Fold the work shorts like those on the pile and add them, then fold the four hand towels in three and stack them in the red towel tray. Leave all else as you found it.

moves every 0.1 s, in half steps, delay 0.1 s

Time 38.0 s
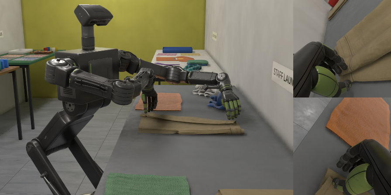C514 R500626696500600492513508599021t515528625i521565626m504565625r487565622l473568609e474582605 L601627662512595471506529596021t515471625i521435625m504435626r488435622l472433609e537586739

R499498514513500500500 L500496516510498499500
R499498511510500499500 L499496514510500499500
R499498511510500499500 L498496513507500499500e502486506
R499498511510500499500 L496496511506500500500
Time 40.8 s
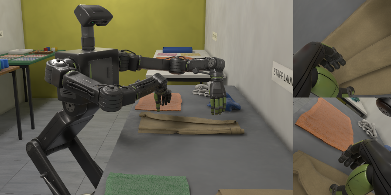C514 R518617675501596530521471593047t515515625i521578626m504578625r488578622l473580609e463584583 L579616658503597524512476596047t515484625i521423625m504422626r487422622l472420609e542572729

R521500469507504499500 L474500482515504503500
R514506477504504499500 L481506487510502502500
R508516485 L486516493
R506526489 L488526495
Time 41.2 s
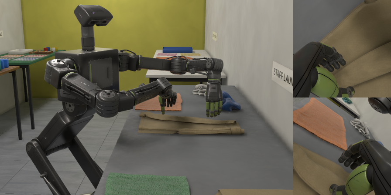C514 R523618669503594534524466591047t515515625i521578626m504578625r488578622l473580609e461588582 L575617654502594534515466593047t515484625i521423625m504422626r487422622l472420609e543572724

R506528492 L489530496500500500500
R502528496 L492528497
R500524497 L493524498
R500520497 L494518500
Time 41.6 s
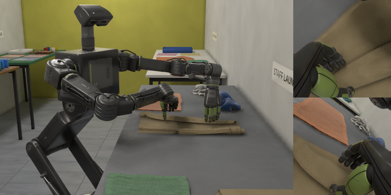C514 R524624667502594534524466591047t515515625i521578626m504578625r488578622l473580609e460591583 L573623654502594534515466593047t515484625i521423625m504422626r487422622l472420609e543574724

L496510501
R497502500
hold
hold
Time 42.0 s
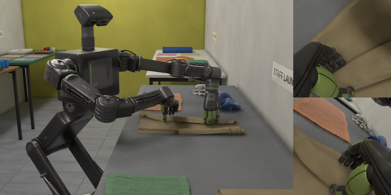C514 R525626667502594534524466591047t515515625i521578626m504578625r488578622l473580609e460592584 L573626654502594534515466593047t515484625i521423625m504422626r487422622l472420609e542575725

hold
R500498506 L500496506
R500498513 L499496511
R500498518 L499498517
R501496520 L500498521
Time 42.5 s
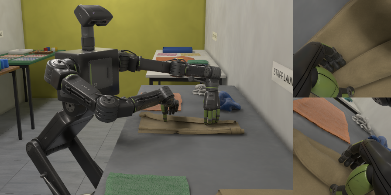C514 R525627669502594534524466591047t515515625i521578626m504578625r488578622l473580609e461592586 L573626656502594534515466593047t515484625i521423625m504422626r487422622l472420609e542575727

R501496523 L501498526
R502498524e514494517 L500498524
R502498524e514492517 L501498526
R501496526e513496518 L501496526
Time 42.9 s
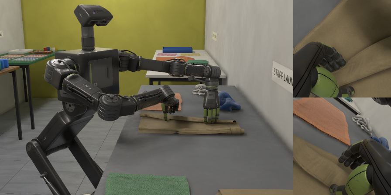C514 R526626675502594534524466591047t515515625i521578626m504578625r488578622l473580609e464591589 L574626661502594534515466593047t515484625i521423625m504422626r487422622l472420609e542575731

R500498524e514494517 L500496524
R500498521e516490515 L499498520
R502498517e513488512 L500498518
R502498514500500500500e512486511 L500496516
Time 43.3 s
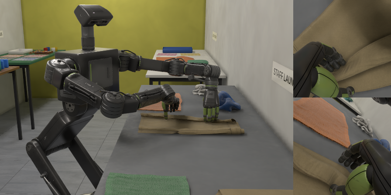C514 R527627679502594534524467591047t515515625i521578626m504578625r488578622l473580609e466589591 L574626666502594534515466593047t515484625i521423625m504422626r487422622l472420609e541575735

hold
R497498503 L498498501
hold
hold
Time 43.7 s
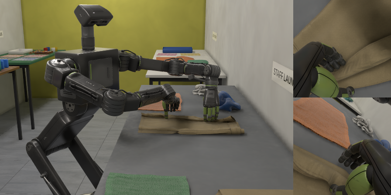C514 R527626680502594534524467591047t515515625i521578626m504578625r488578622l473580609e467588592 L574626667502594534515466593047t515484625i521423625m504422626r488422622l472420609e541575736

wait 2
R498498507 L498496507
R497498515 L499496514
R497498521 L500498518
R498496523 L500498518
